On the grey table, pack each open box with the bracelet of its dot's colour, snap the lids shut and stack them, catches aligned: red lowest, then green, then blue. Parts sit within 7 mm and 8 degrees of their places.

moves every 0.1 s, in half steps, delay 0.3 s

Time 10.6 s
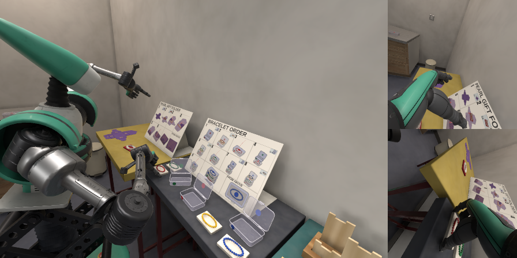C519 R451626453546584529448500585057t515496625i514593626m506544563r490541557l478542551e460586337 L419540532552558563577500436096t515512623i521394624m504394625r487393622l472396602e335502507

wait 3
R495480495
R492454488
R503420476497500505500
R521404459496500511500
R543400442495498515500
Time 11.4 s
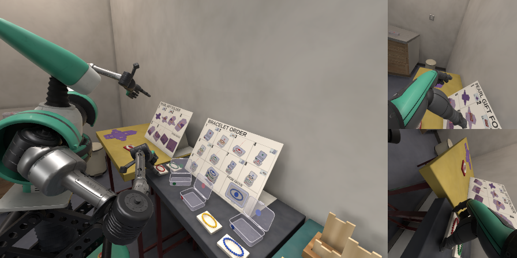C519 R450622452546584528448500585058t515496625i516593626m506545563r490543556l478542551e461584337 L419540532552558563577500436096t515512623i521394624m504394625r487393622l472396602e335502507

R562410431496496518500
R578426420496496520500
R588444414493498523500
R592466411486498528500
R597488410479498530500e491476476
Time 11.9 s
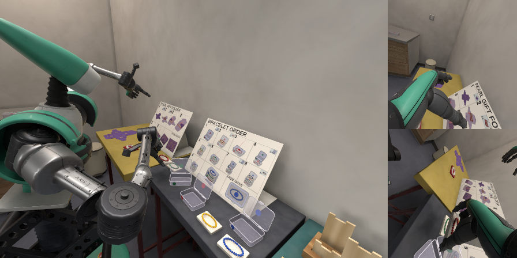C519 R461600436535590526447496584058t514496625i516593626m506545563r490543556l478542551e461569323 L419540532552557563577500436096t515512623i521394624m504394625r487393622l472396602e335502507

R596510412473498531500
R594528414471498531500t501511502i499488501
R584542420476498526500
R575548428481500521500
R555542444487500514500
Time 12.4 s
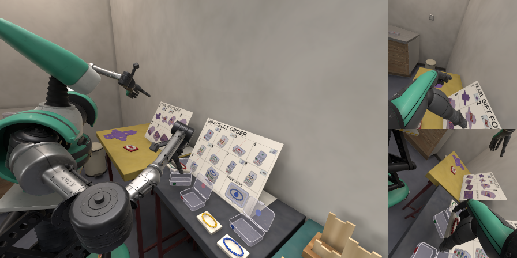C519 R482598415513599511446497584058t514496625i516593626m506545563r490543556l478542551e459565316 L419540532552557563577500436096t515512623i521394624m504394625r487393622l472396602e335502507

R537530463492500509500
R520516482
R508506493
hold
hold
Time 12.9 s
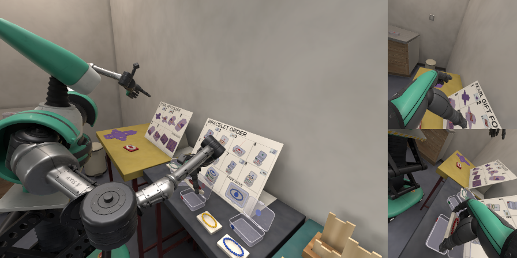C519 R497607400498600500446499584058t515496625i515592626m506545563r490543556l478542551e460567320 L419540532552558563577500436096t515512623i521394624m504394625r487393622l472396602e335502507

hold
R498520500500494500500
R496540499500488500500
R496546499
R498538500e500506502
R502528500
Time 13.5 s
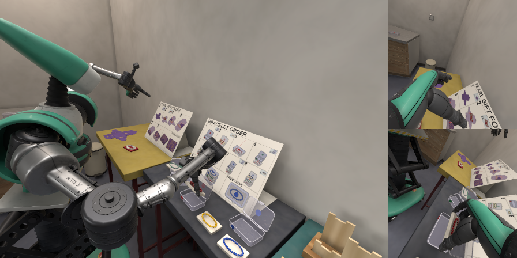C519 R497610400498600499444500583058t515496625i515592626m506545563r490543556l478542551e460567320 L419540532552558563577500436096t515512623i521394624m504394625r487393622l472396602e335502507

R504518501500500498500t500509502i501491501
R502510500t500503501i500497501
Rt500499500i500501500
hold
hold
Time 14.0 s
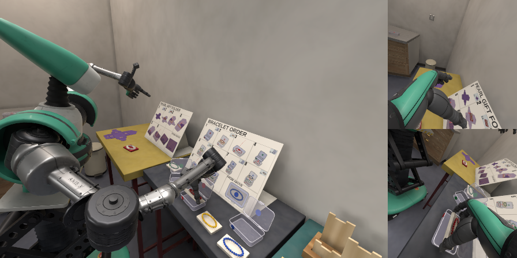C519 R497618400499600499442500581058t515496625i515593626m506545563r490543556l478542551e460570321 L419540532552557563577500436096t515512623i521394624m504394625r487393622l472396602e335502507

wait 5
Rt500501500
Rt500499499i500503500
Rt500498499
hold
Rt500497500i500505499m500499505r500498504l501498502
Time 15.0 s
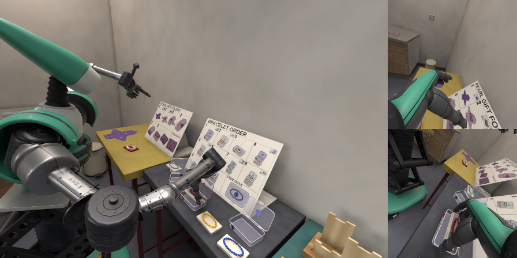C519 R497619400499600499441500581060t515494625i515594626m506545563r490543556l478542551e460570321 L419540532552558563577500436096t515512623i521394624m504394625r487393622l472396602e335502507

Ri500505499m500498507r500499503l500499503
Ri500504499m500498508r500498507l500498506
Rt500499500i501502500m500500506r500500504
Rr500500502l500500502
Rm500500502r500500502l501500502
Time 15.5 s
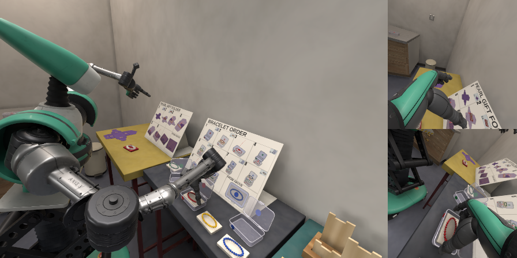C519 R497619400499600499441500581067t515491624i515601625m506544567r490542558l478540553e460570321 L419540532552558563577500436096t515512623i521394624m504394625r487393622l472396602e335502507

Ri500502499m500500501
Rr500500502
Rr500500502l500500501
hold
Rr500499501
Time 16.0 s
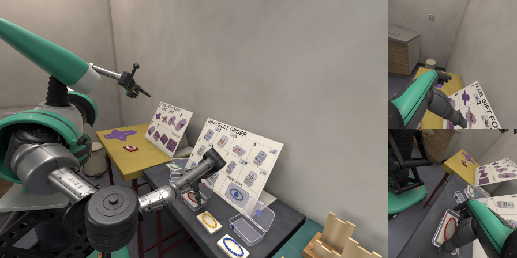C519 R497619400499600499441500581067t515490624i516601625m506543574r490541564l479539558e460570321 L419540532552558563577500436096t515512623i521394624m504394625r487393622l472396602e335502507

hold
R500490502
R500468502
R493444513498508500500t500507501i500498500
R485426534495522495500t500512501i500492500
R473420560491538492500t500513500i500492499
R464426584490550488500t500510500e514468513
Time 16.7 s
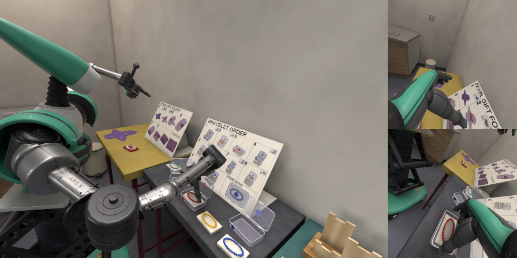C519 R497614400499600499442500581066t515490624i516599626m506544574r490540566l478539559e460569321 L419540532552558563577500436096t515512623i521394624m504394625r487393622l472396602e335502507

R458444601491558486500t500503500e520468529
R455460607492564482500t500504500i500496500
R455474605492566480500t500504500i500495501
R453486605494566478500t500499500i500498500
R454500603495564476500t500499500i500499500
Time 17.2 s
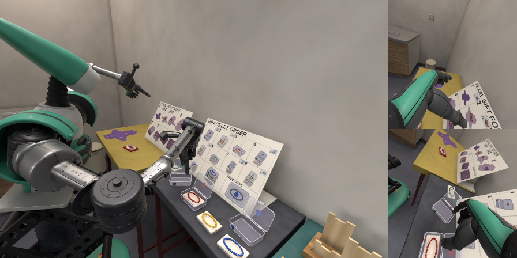C519 R489597419506599490479512597046t515505625i516590625m506544574r490540566l478539559e463562324 L419540532552558563577500437096t515512623i521394624m504394625r487393622l472396602e335502507

R456514603498564473500t500505500i500494500m500500499r500500499l501500499
R458530603498564471500t500499500i499500500m500500501r500500501l501500500
R456550603500562469500t500504500i500495500m500500499r500500499
R457564597500556469500t500499500i500503500m500500501r500500501l500500501e480510651
R461570586500548473500e467518638
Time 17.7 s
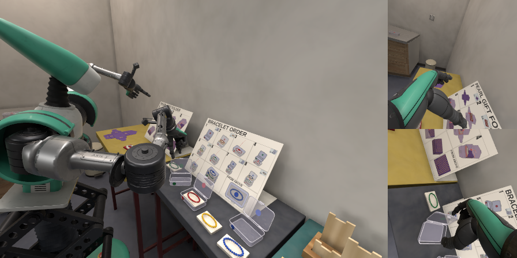C519 R478597445517596477538515591039t515509625i516583626m506544573r490540565l479539559e470557347 L419540532552557563577500437096t515512623i521394624m504394625r487393622l472396602e335502507

R471562569501538478500e462522613
R477552550501524486500e466524581
R485534532502514492500
R493516513501506496500
hold
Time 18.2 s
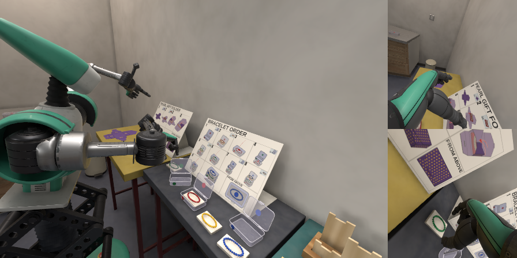C519 R469613468526591468576502565041t515508625i515585626m506544574r490540566l479539560e464561386 L419540532552558563577500437096t515512623i521394624m504394625r487393622l472396602e335502507

hold
hold
hold
R500518502500498500500
R497536503
R497544503500498500500
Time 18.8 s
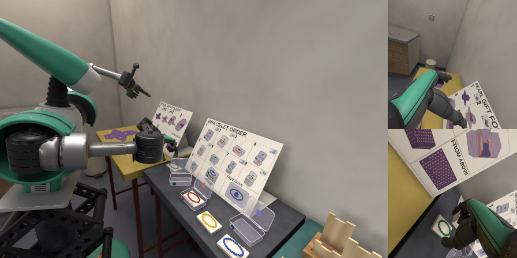C519 R468615470527591467577500563041t515508625i515585626m506544574r490540566l479539560e462562388 L419540532552557563577500436096t515512623i521394624m504394625r487393622l472396602e335502507

R497542503500498500500t500501500i500499500
R500536502t500507500i500493500
R498526500t500510500i500489500
R498514500t500510500i500489500
Rt500509500i500488500
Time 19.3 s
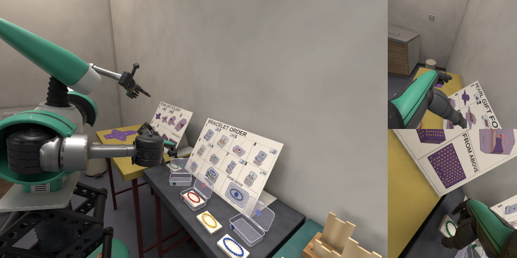C519 R468623470527591468577500564041t515509625i515585626m506544574r490540566l479539560e461566389 L419540532552558563577500436096t515512623i521394624m504394625r487393622l472396602e335502507

Rt501501499i500496499r500500499
Rt502507499i501491498m500500497r500500497l500500498
Rt503513498i502486497
Rt503514498m500500497r500500497l501500497
Rt503517498i502485498m500500497r500500497
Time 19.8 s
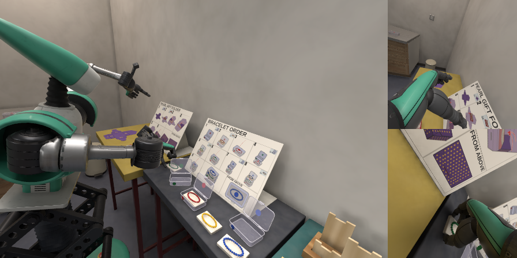C519 R467626471527591468576500565030t513515625i514576626m506544574r490540566l479539560e461568389 L419540532552557563577500436096t515512623i521394624m504394625r487393622l472396602e335502507

Rm500500497r500500497l501501498
R502504498t503515498i502485497m500500497r500500497l500500498
hold
R502500498m500500497r500501497l500500498
R500480498
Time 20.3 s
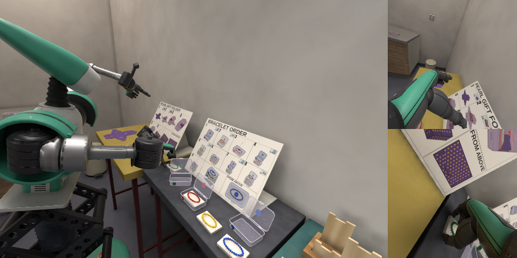C519 R467626471527591468576500565029t514515624i515575626m506544569r490540562l479540556e461568389 L419540532552557563577500436096t515512623i521394624m504394625r487393622l472396602e335502507

R500454498502496502500m500500497r500501498l500501498
R501416496504478511500
R502392490506462520500t500516497m500501498r499501498l500501498
R505384485512448523500
R507390479513440523500
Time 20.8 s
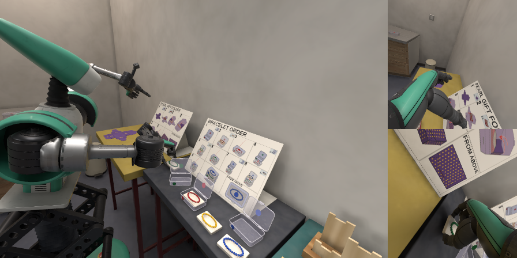C519 R468617471526592470572502569029t515515624i515574625m507544564r490541558l479540552e463565386 L419540532552558563577500436096t515512623i521394624m504394625r487393622l472396602e335502507

R513406458516436522500t501515498m500501499r500502499l500501499
R520426433516436520500
R531452404517438516500e505512352
R535476385517442514500e488520344
R536506381512458509500e473524357
